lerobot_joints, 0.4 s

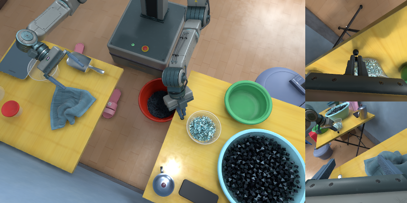R joints 26 0 79 59 -86 127, 667 -59 147, 20 85 -48, 90 -35 -25, 110. L joints 18 14 87 -7 -85 44, 631 420 46, 31 36 -88, -73 68 1, 7. Torso joints 590. Camera 883 411 919, -28 -14 -95, -36 93 -3
{"right_j1.pos": 26.4, "right_j2.pos": -0.3, "right_j3.pos": 79.1, "right_j4.pos": 58.7, "right_j5.pos": -86.0, "right_j6.pos": 126.6, "right_grip.pos": 100, "left_j1.pos": 17.8, "left_j2.pos": 13.6, "left_j3.pos": 87.2, "left_j4.pos": -7.3, "left_j5.pos": -85.4, "left_j6.pos": 44.4, "left_grip.pos": 6, "t1.pos": 589.9}

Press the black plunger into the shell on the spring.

{"right_j1.pos": 26.4, "right_j2.pos": -0.3, "right_j3.pos": 79.1, "right_j4.pos": 58.7, "right_j5.pos": -86.0, "right_j6.pos": 126.6, "right_grip.pos": 100, "left_j1.pos": 18.0, "left_j2.pos": 13.5, "left_j3.pos": 85.9, "left_j4.pos": -7.4, "left_j5.pos": -84.4, "left_j6.pos": 45.4, "left_grip.pos": 5, "t1.pos": 589.9}
